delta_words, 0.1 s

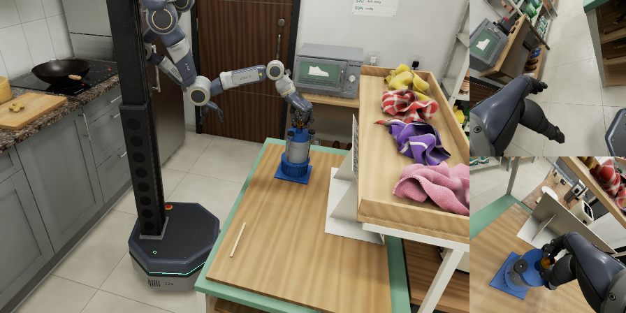R 267 607 1217, 0 100 0, 94 0 -34, 21, tips 15 29 124, 24 65 125, 6 65 125, -10 40 62, -21 40 56. L -115 858 1734, 0 100 0, -97 0 -26, 96, tips 15 12 123, 21 -106 124, 4 -106 125, -13 -107 122, -28 -104 102. Base. Camera 1655, 1 53 85, 100 -2 0

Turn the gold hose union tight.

R right 1 cw 26 close 15t502516496i498492497m500491496r500500497l500500499 L right 0 tipaway 0
